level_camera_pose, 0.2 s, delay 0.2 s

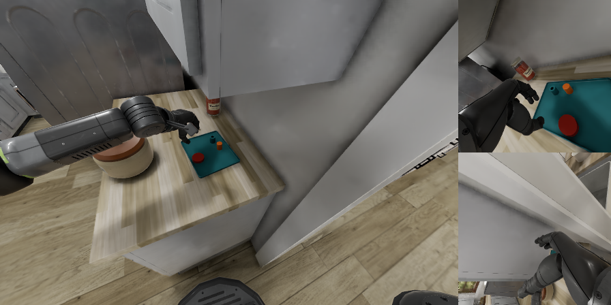R 143 -81 110, -80 2 61, 57 37 73, 96, tips 15 -12 123, 21 106 124, 4 106 125, -13 107 122, -28 104 102. L -118 364 429, 7 97 24, -31 25 -92, 37, tips 15 -21 124, 23 -73 125, 6 -73 125, -10 -40 66, -22 -39 59. Base. Camera 460, 4 72 69, 100 -6 0
R536480277420502561557537573096t500500500i500500500m500500500r500500500l500500500 L471591357507597524469525408037t500500500i500500500m500500500r500500500l500500500 B500500500

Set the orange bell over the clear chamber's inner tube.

R536480278420502561557537573096 L491596364501600503462503408040t500503500i500499500m500499500
